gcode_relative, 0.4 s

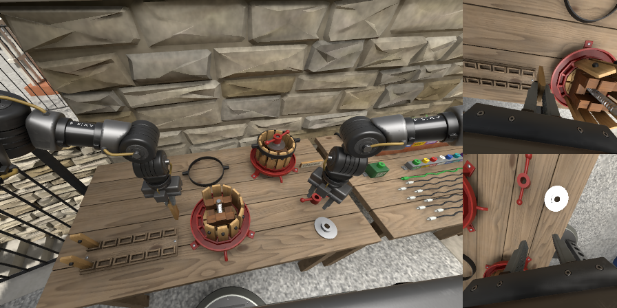R 401 -350 211, -1 1 -100, -83 -56 0, 50. L 458 171 203, -1 1 -100, -2 -100 -1, 11. Base. Camera 131 -10 774, 68 -8 -73, -12 -99 0

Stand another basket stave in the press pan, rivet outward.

T2 G91 G1 X25.1 Y-54.1 Z3.3 A-0.2 B0.0 C-19.2 S0.0
